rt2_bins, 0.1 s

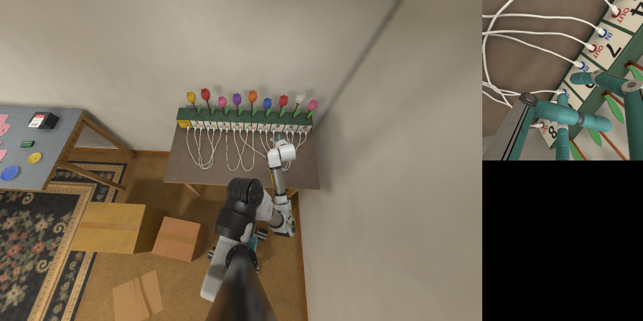R -61 -670 1008, 16 -62 -77, 20 -74 64, 47, tips 0 53 154, 15 9 200, -16 9 199. Base. Head -72 66. Camera -12 -64 1992, 13 -38 -91, -95 -31 0

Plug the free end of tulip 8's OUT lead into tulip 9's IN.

1 128 128 128 128 128 128 187 128 128 128 128 128 128 128 128 128 128 128 128 128 128
